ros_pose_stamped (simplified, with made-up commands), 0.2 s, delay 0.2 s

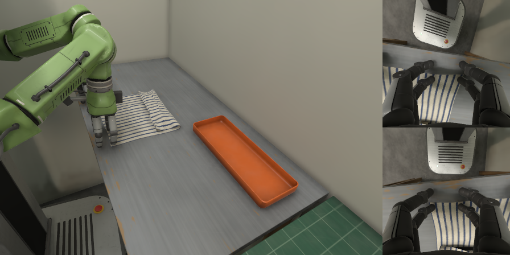R 240 -33 17, -8 -1 -100, -5 100 0, 48, tips 18 -32 147, 18 32 147, -18 32 146, -18 -32 146. L 216 146 18, -9 -2 -100, -27 96 0, 48, tips 18 32 147, 18 -32 146, -18 -32 147, -18 32 147. Base. Camera 256 -576 448, 34 71 -61, 92 -37 7
right_pose: {position: {x: 0.2402, y: -0.0330, z: 0.0169}, orientation: {x: 0.026, y: -0.999, z: 0.003, w: 0.043}}
right_gripper: {position: 0.0481}
right_thumb: {thumb_x: 0.0183, thumb_y: -0.0317, thumb_z: 0.1469}
right_index: {index_x: 0.0184, index_y: 0.0324, index_z: 0.1467}
right_middle: {middle_x: -0.0184, middle_y: 0.0318, middle_z: 0.1463}
right_ring: {ring_x: -0.0184, ring_y: -0.0319, ring_z: 0.1464}
left_pose: {position: {x: 0.2164, y: 0.1460, z: 0.0183}, orientation: {x: 0.135, y: -0.990, z: 0.005, w: 0.045}}
left_gripper: {position: 0.0475}
left_thumb: {thumb_x: 0.0185, thumb_y: 0.0319, thumb_z: 0.1467}
left_index: {index_x: 0.0184, index_y: -0.0316, index_z: 0.1463}
left_middle: {middle_x: -0.0184, middle_y: -0.0317, middle_z: 0.1465}
left_ring: {ring_x: -0.0184, ring_y: 0.0320, ring_z: 0.1466}
base: {forward: 0.0000, left: 0.0000, turn_left: 0.000}

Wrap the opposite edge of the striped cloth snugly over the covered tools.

right_pose: {position: {x: 0.2400, y: -0.0329, z: 0.0134}, orientation: {x: 0.026, y: -0.999, z: 0.003, w: 0.043}}
right_gripper: {position: 0.0434}
right_thumb: {thumb_x: 0.0183, thumb_y: -0.0287, thumb_z: 0.1459}
right_index: {index_x: 0.0184, index_y: 0.0284, index_z: 0.1457}
right_middle: {middle_x: -0.0184, middle_y: 0.0288, middle_z: 0.1462}
right_ring: {ring_x: -0.0184, ring_y: -0.0288, ring_z: 0.1463}
left_pose: {position: {x: 0.2165, y: 0.1462, z: 0.0171}, orientation: {x: 0.135, y: -0.990, z: 0.006, w: 0.045}}
left_gripper: {position: 0.0429}
left_thumb: {thumb_x: 0.0185, thumb_y: 0.0289, thumb_z: 0.1457}
left_index: {index_x: 0.0184, index_y: -0.0276, index_z: 0.1453}
left_middle: {middle_x: -0.0184, middle_y: -0.0277, middle_z: 0.1455}
left_ring: {ring_x: -0.0184, ring_y: 0.0270, ring_z: 0.1456}
base: {forward: 0.0001, left: 0.0000, turn_left: 0.000}
